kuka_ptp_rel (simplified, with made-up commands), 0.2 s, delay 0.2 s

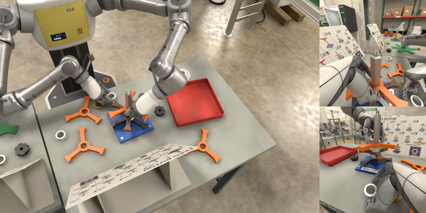R joints 61 36 -55 127 -142 82 -77, 485 72 20, 0 54 -84, 100 1 0, 34, tips 13 16 134, 16 85 135, 7 47 80, -11 44 71. L joints 91 57 -80 84 142 -60 -15, 646 104 123, -47 -27 -84, -50 86 0, 25, tips 14 -21 134, 16 -76 135, 7 -47 77, -11 -44 68. Torso joints 554. Base. Camera 1185 -99 997, -47 30 -83, 46 89 6

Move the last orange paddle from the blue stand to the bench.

R: PTP_REL {A1 2.01, A2 4.36, A3 3.47, A4 -1.39, A5 7.17, A6 -2.78, A7 -4.16}
L: PTP_REL {A1 1.85, A2 0.31, A3 1.51, A4 -1.08, A5 0.32, A6 -2.60, A7 1.82}
L: GRIP(9.2)
L: SET_thumb({thumb_x 1.1, thumb_y 0.7, thumb_z 0.0})
L: SET_middle({middle_x 0.0, middle_y 0.0, middle_z -1.8})
L: SET_ring({ring_x 0.0, ring_y -1.0, ring_z -2.0})
